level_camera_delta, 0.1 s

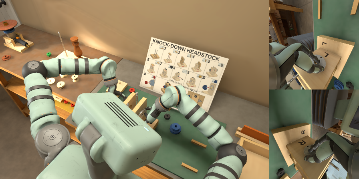R 18 762 542, -49 64 59, -45 39 -80, 30, tips 14 10 104, 17 31 101, 6 74 106. L -80 762 602, 71 69 -15, 57 -45 69, 29, tips 15 -10 105, 17 -30 101, 5 -72 105. Base. Camera 908, -2 74 68, 100 3 0

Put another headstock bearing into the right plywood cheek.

R500500500500500500485t499515498i500500500m499485497 L502500499499495500485t498483497i500499500m499513498 B500500500
